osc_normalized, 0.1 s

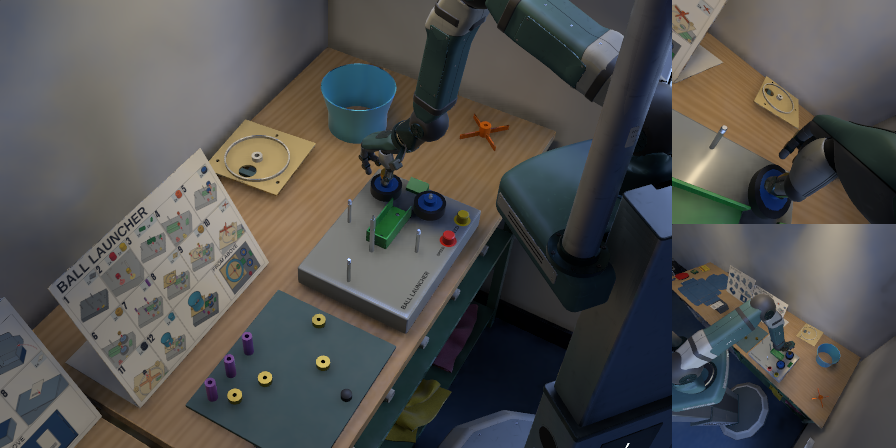R 520 236 969, -1 0 -100, 91 43 -1, 18, tips 15 23 125, 15 70 125, 6 43 74. Base. Camera -683 785 2249, 63 -24 -74, -35 -94 0

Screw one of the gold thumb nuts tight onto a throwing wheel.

[0.037, -0.054, 0.004, -0.003, 0.002, -0.041, 0.63, 0.000, 0.000, 0.000, 0.000, 0.000, 0.000, 0.000, 0.000, 0.000, 0.000, 0.000, 0.000]
